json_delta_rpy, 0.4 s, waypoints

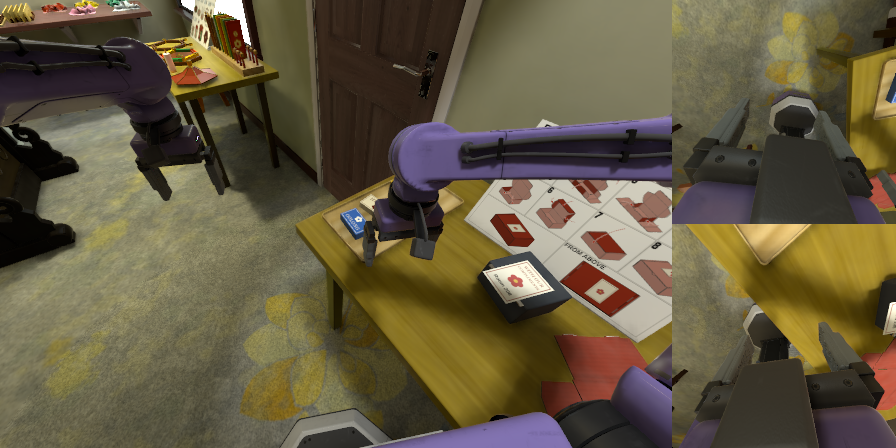R 389 -166 169, 0 0 -100, 0 -100 0, 94. L 572 206 220, 0 0 -100, 0 -100 0, 94. Base. Camera 127 -12 569, 66 -11 -75, -16 -99 0

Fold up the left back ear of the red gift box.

{"right": {"position": {"x": 0.6, "y": -1.3, "z": -0.1}}, "left": {"position": {"x": 0.5, "y": -1.0, "z": -0.3}, "rotation": {"roll": 0.1, "pitch": 0.0, "yaw": 0.0}}, "base": {"forward": -0.2, "left": 0.0, "turn_left": -6.6}}
